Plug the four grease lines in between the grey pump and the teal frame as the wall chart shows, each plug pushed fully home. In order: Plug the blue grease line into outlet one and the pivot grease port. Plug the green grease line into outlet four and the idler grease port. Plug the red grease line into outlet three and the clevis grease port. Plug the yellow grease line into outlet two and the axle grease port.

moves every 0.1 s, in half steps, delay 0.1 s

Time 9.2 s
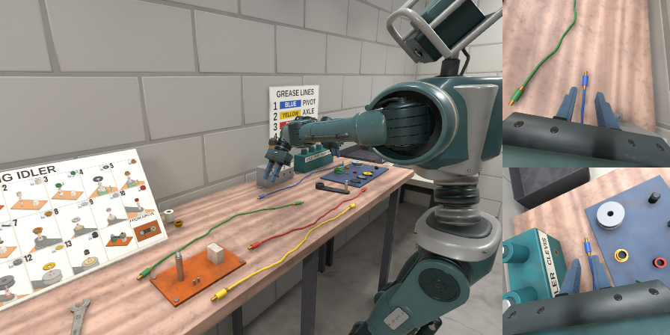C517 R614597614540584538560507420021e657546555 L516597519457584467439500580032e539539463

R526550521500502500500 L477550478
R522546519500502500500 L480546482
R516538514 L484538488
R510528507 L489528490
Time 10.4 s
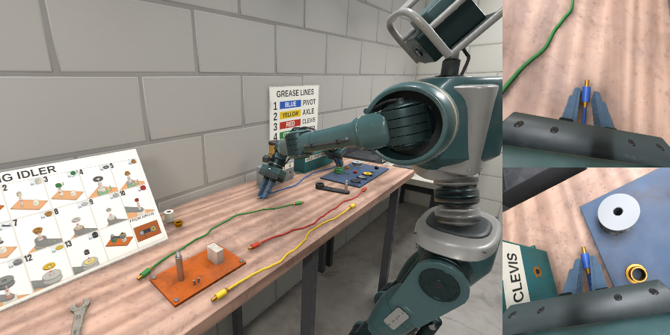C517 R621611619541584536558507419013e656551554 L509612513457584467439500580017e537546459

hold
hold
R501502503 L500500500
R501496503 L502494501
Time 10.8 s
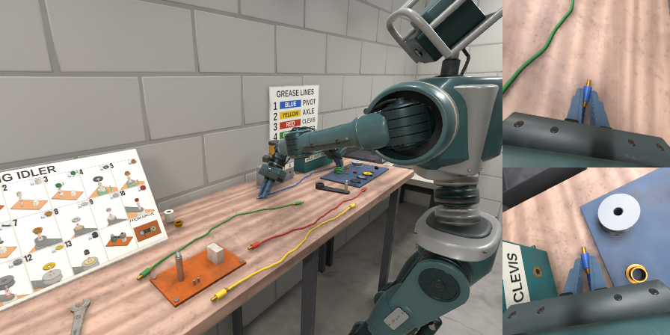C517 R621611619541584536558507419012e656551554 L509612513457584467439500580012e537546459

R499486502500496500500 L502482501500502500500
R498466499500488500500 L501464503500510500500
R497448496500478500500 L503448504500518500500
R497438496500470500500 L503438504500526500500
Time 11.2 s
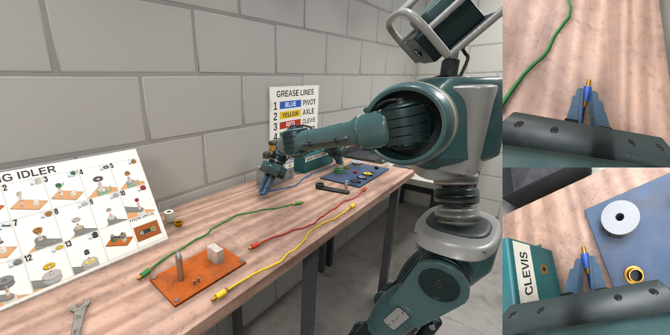C517 R620606619539584539563507423012e659549554 L510607514455584469444500583012e535544458

R495436496499464497500 L505434503500530500500
R495434496499462497500 L505430503500532500500
R494434495499462497500 L505430504500530500500
R494434495501464498500 L505430504500530500500
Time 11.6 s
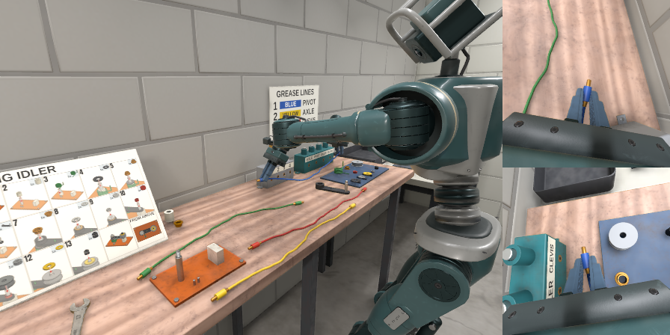C517 R619592618528583548582506442012e669544556 L511592514449584480464500593012e527536452

R490432493500464500500 L506430505500532500500
R486434491498462499500 L507432508500532500500
R484436488499462497500 L511432510500532500500
R475442482499462497500 L517436515500532500500
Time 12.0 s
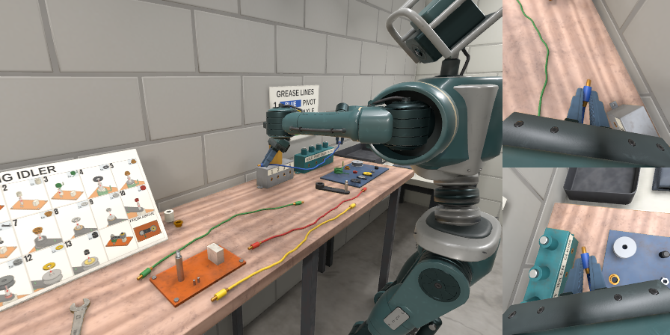C517 R617578616514583554594505468012e677538557 L512577515446584493486500599012e522528448

R471446478501462498500 L525444518500530500500
R463456472500462500500 L535460529500532500500
R455468468498462499500 L541476539500532500500
R449486463499462497500 L545490545500532500500
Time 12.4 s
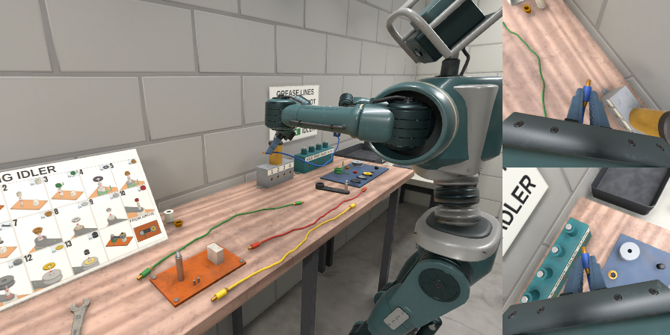C517 R610567611499583556600504495012e681534556 L519567520446584506510500599012e521521447

R448500460499462497500 L544500552500532500500
R452516462498462499500 L538512551500532500500
R455530468500462500500 L532526546500532500500
R463546474500462500500e508508497 L523544535501532498500
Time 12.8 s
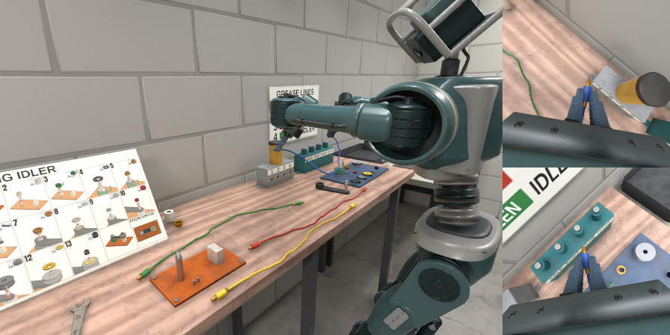C517 R599568603485583554597502524012e680535557 L527568531448584518534501594012e525521452

R474558481499462497500 L515560525501532498500
R486564491498462499500 L505566513500532500500
R493566497498462499500 L501568507500532500500
R497566501500462500500 L498568504500530500500
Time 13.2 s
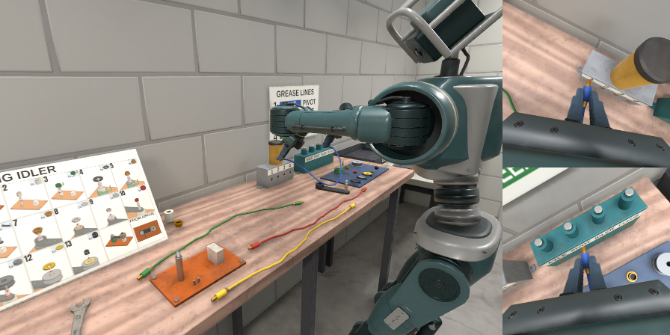C517 R594581600471584547586501551012e682537556 L530580536454584530555500583012e525527451

R499566502501466498500 L497568501500528500500
R499562502500474500500 L497566501500522500500
R497556501500482500500 L497560501500514500500
R500550500 L497550501500508500500
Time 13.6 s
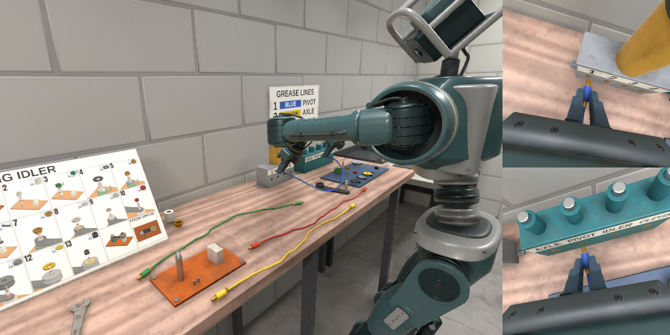C517 R594594600462584540573500569012e685541554 L530595536461584537570501572012e522534448

R500542500 L500542500
R498528499500500500500 L500528500
R500516500 L500516500
R502506501 L500508500
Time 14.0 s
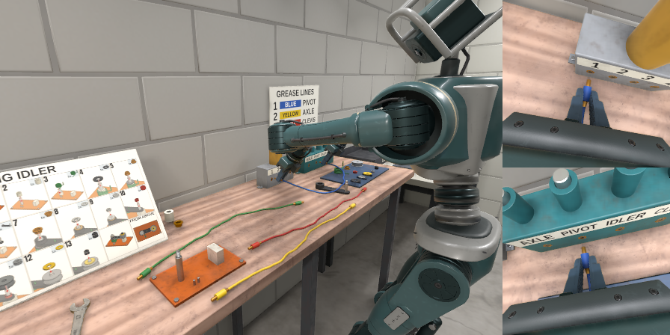C517 R593602600461584539571500570012e684544554 L530603536462584539571500570012e523539447

R500502500
hold
hold
R496500505 L496502505
R491500509498500499500 L492504507
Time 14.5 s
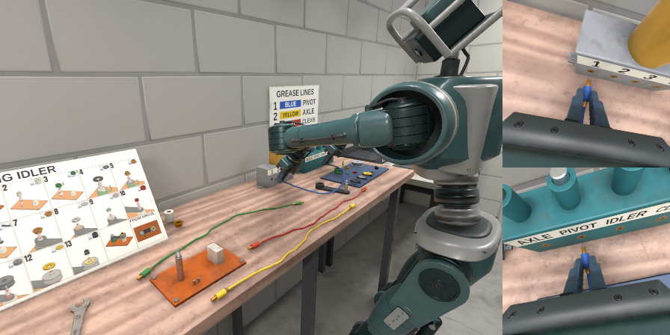C517 R593603600462584539571500570012e684544554 L529603536462584538571500570012e523539447

R488500512 L488506512
R486500516 L486504516500502500500
R483500517 L483502517
R483500518 L483500517
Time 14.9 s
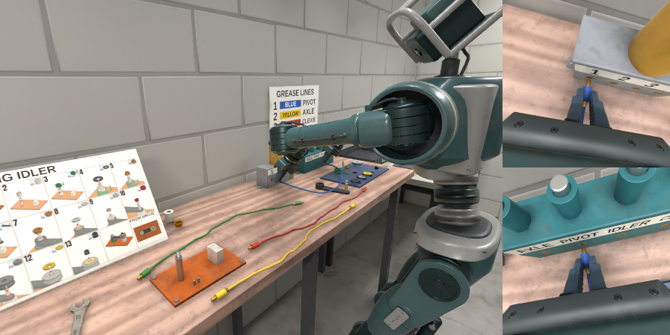C517 R591603603462584538571500570012e681545554 L527604539462584539572500570012e524540448

R483500518502500501500 L483500518502500501500
R479500521505500504500 L476502524505500504500
R475502526506500505500 L474502528506500505500
R473502529506500505500 L471502529
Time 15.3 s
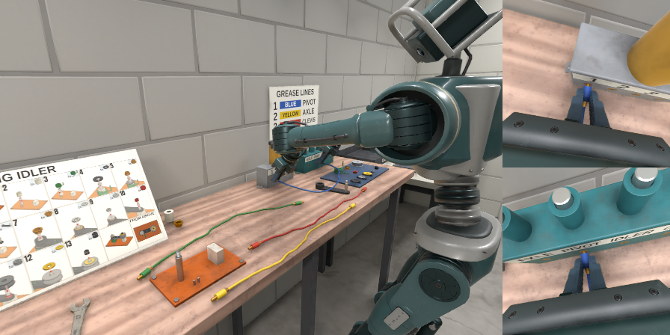C517 R589603605462584538571500570012e677546554 L525604541461584538571501570012e526540450

R473502529506500507500 L471502529506502505500
R478500523
R483500517505500504500 L483502517505500503500
R491500509503500504500 L490500511504500502500
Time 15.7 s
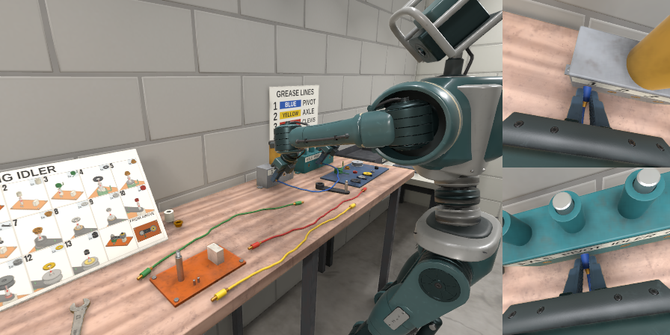C517 R588603606462584539571500570012e675546555 L524604542461584539572501570012e527541451

R498500504501500503500 L496500503502500501500
R503498499500500500500e508490502 L501500498501500498500
R504498497 L502500496
hold
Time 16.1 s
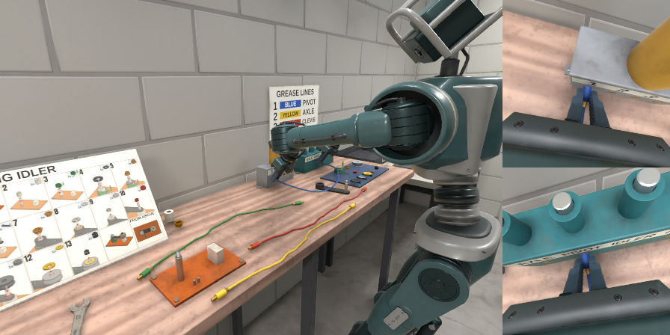C517 R588603606462584538571500570012e677545555 L524604542462584539572500570012e526540450

hold
R501498498500500500518 L502500496500500500518
hold
R504498497
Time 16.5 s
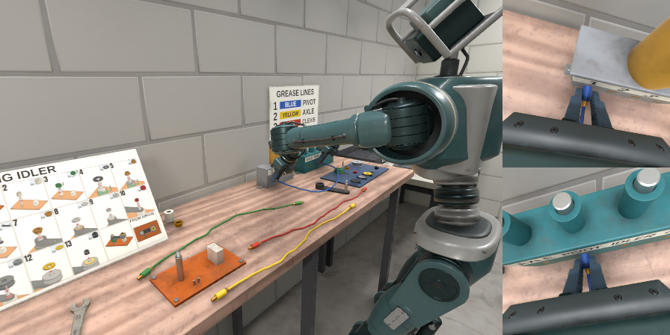C517 R588603606462584538571500570018e677545555 L525604541462584539572500570021e525540450

hold
hold
R500496496 L501492494
R501488487 L500484485
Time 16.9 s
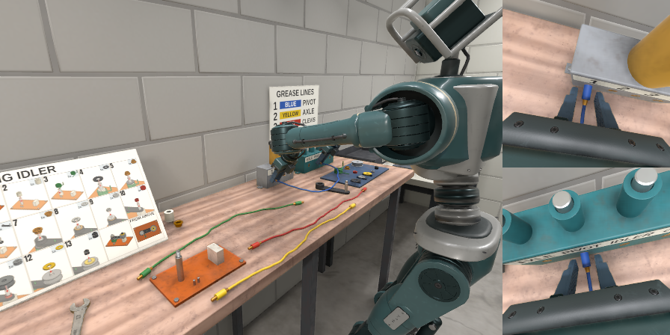C517 R588603605462584538571500570030e677545555 L525604541462584539572500570030e525540449

R500478476500504500500 L493474468498494499500
R497474463500512500500 L484470449497488501500e471472469
R491472454500520500500 L473472435497478501500
R486474449501528498504 L464476426497470501511
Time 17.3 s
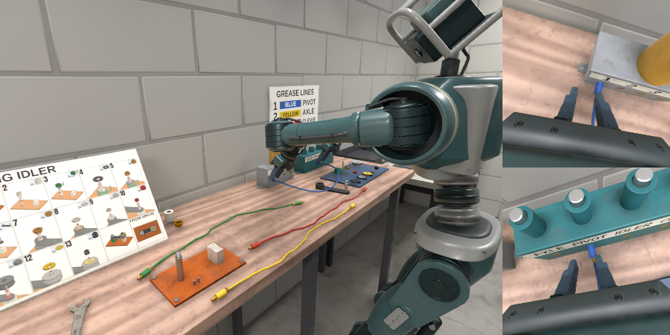C517 R588598599464584541575500566030e679544555 L522599533459584536567501574030e521537445

R480480444503532499500 L459480423496466500500
R476484443502534501500 L455484422496464500500
R475486444500536500500 L455488422496462500500
R475488444501536498500 L452490423496462500500
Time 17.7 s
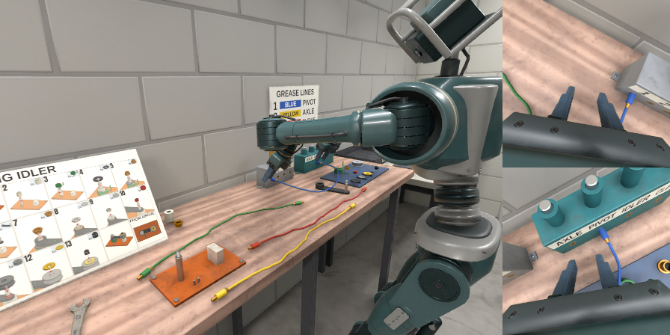C517 R584594587475584549589500546034e674545555 L513595516452585522546503589041e515534435

R472492441503534499500 L452492423496462500500
R472494441502534501500 L450494422494462499500
R472494443500534500500 L452494423493464501500
R472494443500536500500e424506489 L452494423495464502500e487490461
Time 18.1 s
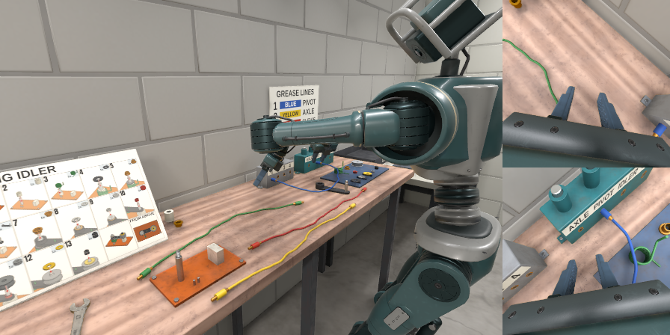C517 R578592575489583554598499521034e661549555 L503593499448585505519506598041e511533426

R472496441501536498500e422492488 L452496423496462500500
R472496443503534499500e422480488 L452496423496462500500
R470498442503534499500e422478483 L451498424495462502500
R471500440500534500500e423474480 L451498424496464500500
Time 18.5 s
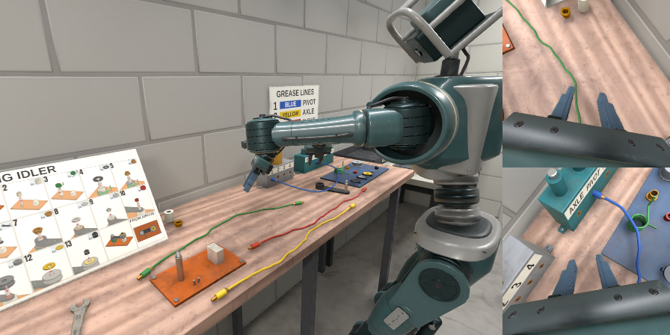C517 R572591562504582556600499495034e644547552 L492592482448585487491509599041e508531417

R471500440500534500500e421470474 L451498424496464500500
R471500440500536500500e424472469 L452500423495462502500
R470500442500534500500e428476464 L453502425495462502500
R470502442502534501500e430474461 L455502426496464500500
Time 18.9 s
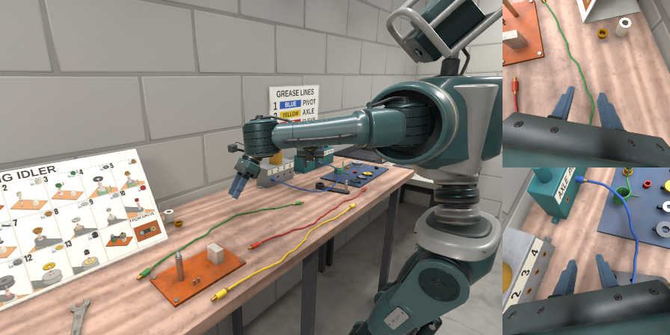C517 R565591549518582554595499469034e627542547 L482592466454584471464512593041e507531409

R471504440502534501500e431478454 L455502426496464500500
R471504440501534498500e435476450 L454502423496464500500
R471504440500534500500e437476446 L454504423497464501500
R469506439502534501500e440482439 L455508426496462503500
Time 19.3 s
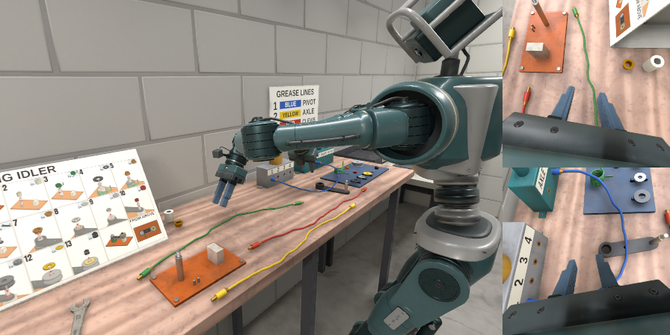C517 R559592536532582548584499446034e612537537 L472592450464583457441515579041e506531402

R469510439502534501500e445488434 L457508427495462502500
R472514441500534500500e448490432 L459510428496464500500
R478518448500534500500e457498436 L463514432496466500500
R481518456502532501500 L468516441496466500500
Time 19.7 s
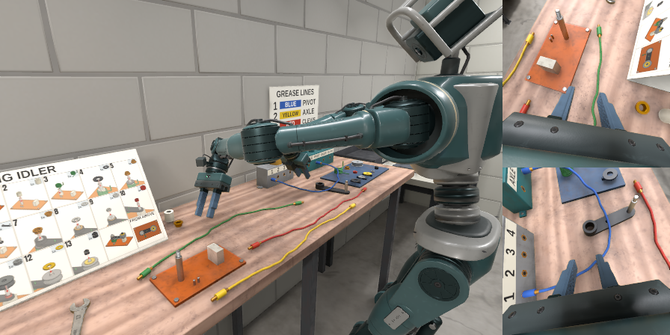C517 R552594523544581539567499426034e600533523 L462594434477581446421517559041e506532397

R491518472502524501500 L480516458497474501500
R499514484500516500500 L489510477497484501500
L496504489497492501500
hold
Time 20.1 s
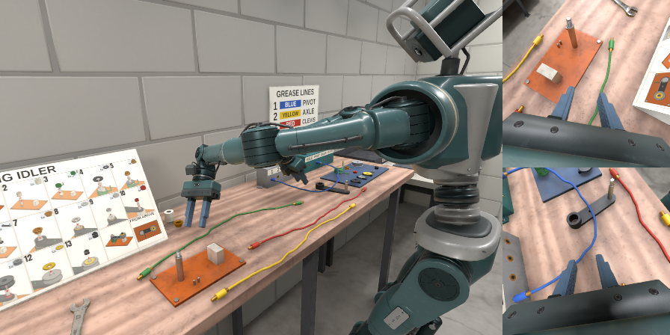C517 R551598517549581532554500416034e595536514 L458597426486580441412518544041e506534398

R500502500
hold
hold
hold
B499502500
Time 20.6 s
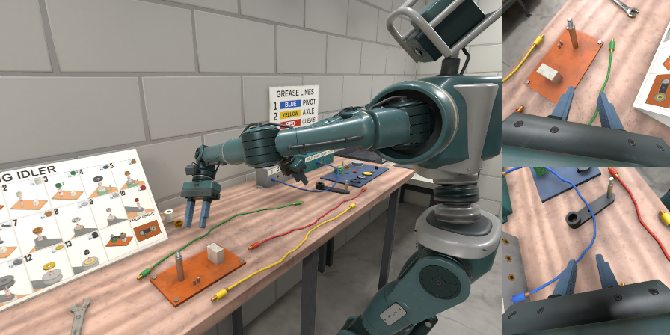C517 R551598517549581532555500416034e595536513 L458597426486579441412518544041e506534398

B498507500
B496514500
B495521500
B494527500
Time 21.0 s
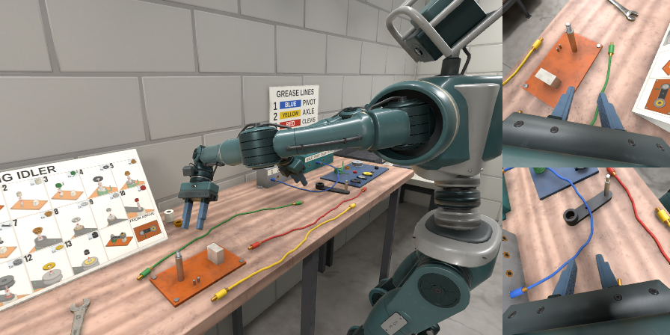C517 R549598514549581532555500416034e594536511 L457597422486579441412518544041e505534395

B493531500
B492533500
B491533500
B492531500
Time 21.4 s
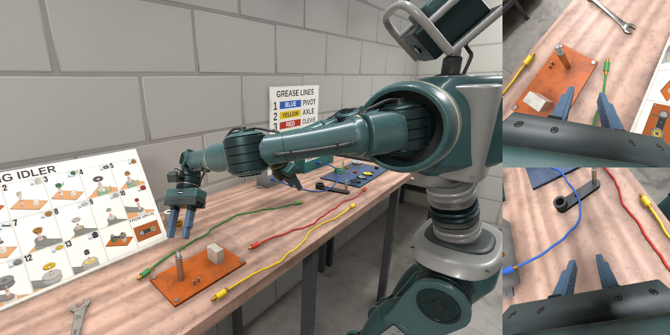C517 R541598502549581532555500416034e587536500 L449597410486579441412518544041e498534384

B493528500
B494524500
B496518500
B498510500
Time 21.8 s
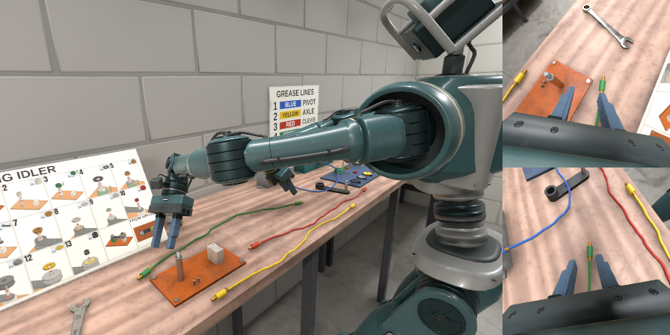C517 R535598492549581532555500416034e580536489 L443597400486579441412518544041e491534373

R501500503
hold
hold
hold
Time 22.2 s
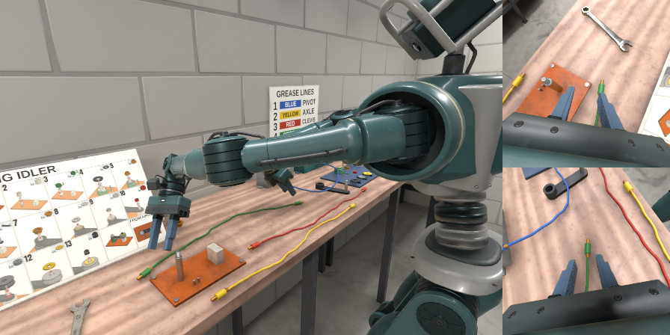C517 R534598491549581532555500416034e579536487 L442597399486579441412518544041e490534371

hold
hold
L494496508
L485492517
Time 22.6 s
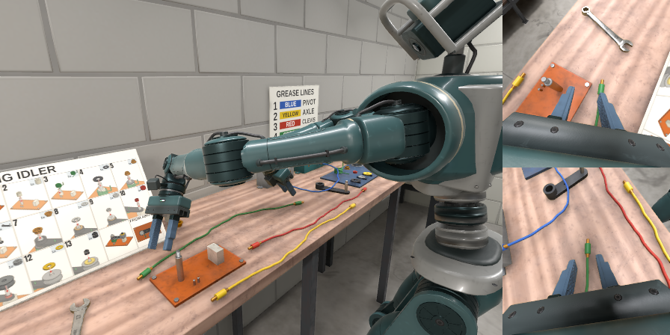C517 R534598491549581532555500416034e579536487 L442597399486579441412518544041e490534371

R499500497 L470494530
R500500496 L461500537
R500502496500502500500 L466506530502500501500
L476508518
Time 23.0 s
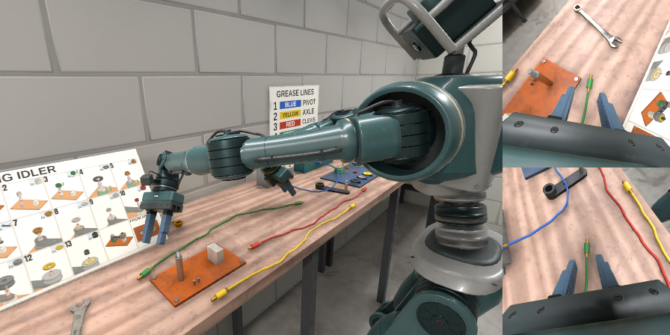C517 R534598490549581532554500416034e579536486 L435596405487579441412518544041e490534381

L489506506500500500500
hold
L500500500
hold
R502502501 L499500497500500500486
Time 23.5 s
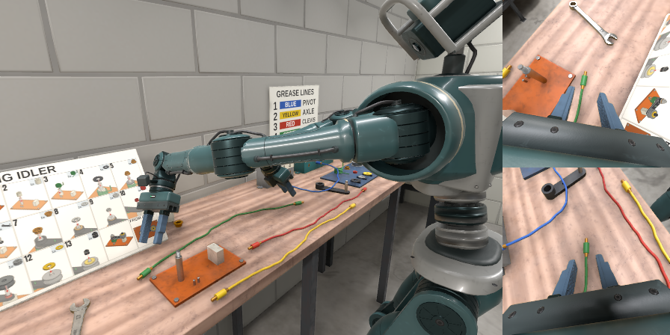C517 R534598490549581532554500416034e579536486 L433597407487580441412518544041e491536387

R505508504 L499508493501500503500
R512520508 L500520485503498504500
R523534513500498500500 L497536472502498505500
R531544519 L495546463504498506500
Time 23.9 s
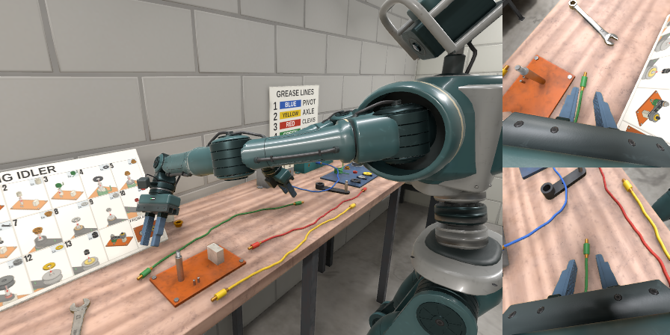C517 R535600491549581532554500416034e580537488 L433599405486580442411516543027e491536384

R531546519 L495548463502500505500
R526542516 L495542469501500503500
R516532512 L496532480
R508522506 L496520489
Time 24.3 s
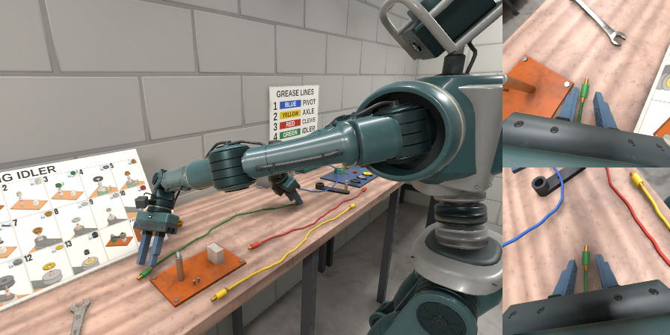C517 R542609494549581532555500416034e584542493 L432609398484580443411512543027e491540379

L499510497
R502506501 L500504500
hold
R502506501500500500466 L500504500500500500473
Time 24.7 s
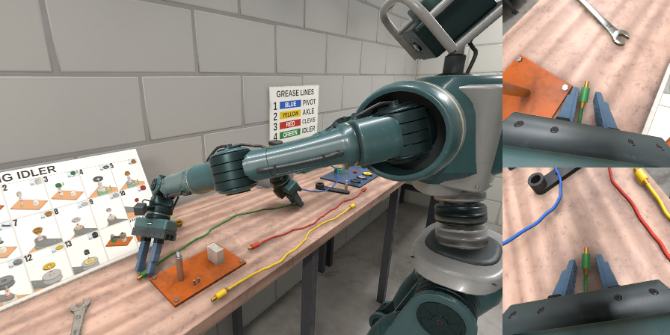C517 R542611495549581532555500416034e584543494 L432611396483580443410512543027e491541379

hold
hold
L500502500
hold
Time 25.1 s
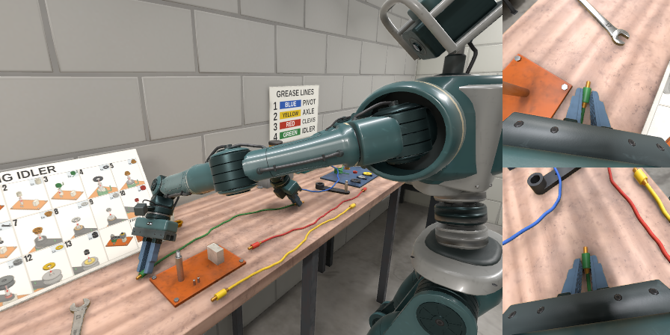C517 R542611495549581532555500416014e584543494 L432612396483580443410512543013e491541379

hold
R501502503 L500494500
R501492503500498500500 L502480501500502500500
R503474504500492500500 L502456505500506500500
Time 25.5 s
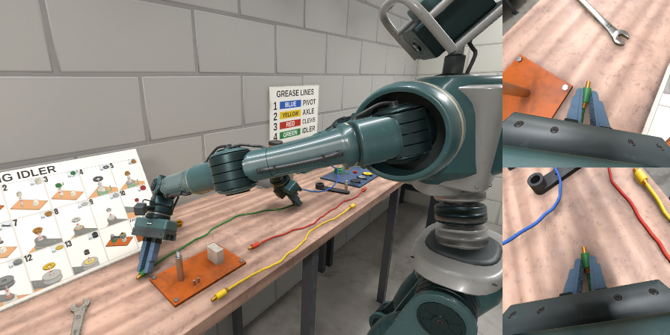C517 R543611495549581532555500416012e584543494 L432611396483580443411512543013e491541379

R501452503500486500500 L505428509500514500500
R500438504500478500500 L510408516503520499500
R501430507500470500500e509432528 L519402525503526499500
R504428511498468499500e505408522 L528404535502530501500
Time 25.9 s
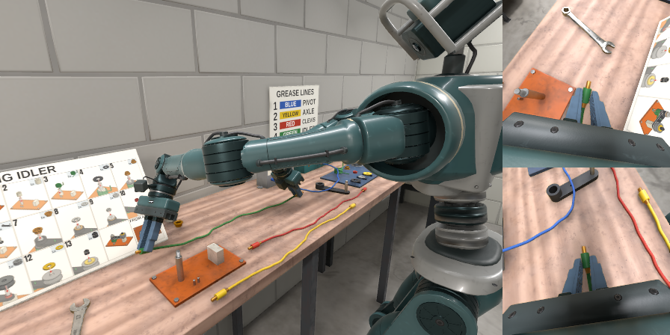C517 R543601496544581539565500424015e586537498 L433595399477581446416511554014e490534371

R506426516499466497500e509402518 L533410546502532501500e498476481
R506428520500466500500e518414519 L541418559502532501500e498466490
R508432526500466500500e528430524 L548432567503532499500e496464503
R509432533498466499500 L554440574503532499500e499472513
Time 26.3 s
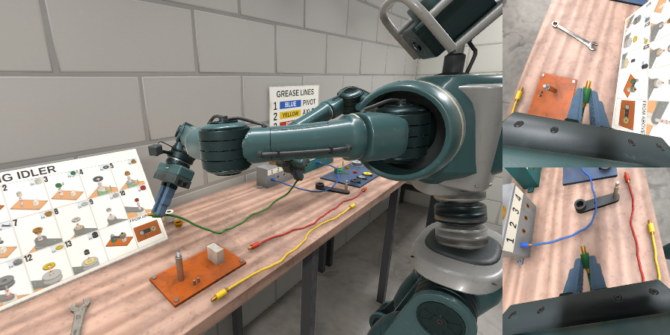C517 R544585499533581549583501444012e588517503 L441576410463581455432510572012e490526365

R511434538498466499500 L558450580503530499500e498482528
R510442544500468500500 L559460582502530501500e498480537
R514448551500468500500 L561468586502532501500e499476544
R516454556500466500500 L562472589503532499500e501474545
